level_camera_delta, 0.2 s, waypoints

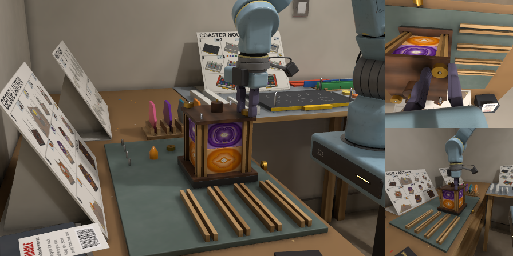R 126 226 882, 0 100 0, 52 0 -85, 30. Base. Camera 406, 0 29 96, 100 0 0

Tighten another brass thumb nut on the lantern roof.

R505500504500446500500 B500500500
